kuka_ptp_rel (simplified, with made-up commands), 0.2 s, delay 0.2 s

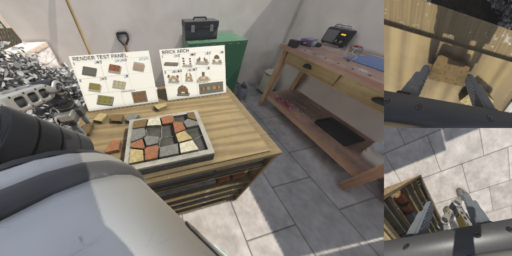R joints 97 86 -89 117 -86 97 -102, 345 -383 208, 0 0 -100, -72 -70 1, 58. L joints 113 115 -122 65 -94 76 -83, 130 716 43, 0 0 -100, 59 80 0, 69. Torso joints 442. Base. Head 37 47. Camera 104 48 495, 54 41 -73, 60 -80 0

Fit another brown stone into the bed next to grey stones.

R: PTP_REL {A1 -0.42, A2 0.02, A3 -0.36, A4 0.13, A5 -0.40, A6 -0.66, A7 0.06}
L: PTP_REL {A1 -1.26, A2 3.46, A3 6.47, A4 12.29, A5 -3.12, A6 6.06, A7 0.85}
L: GRIP(59.5)
SET_torso({t1 4.1})
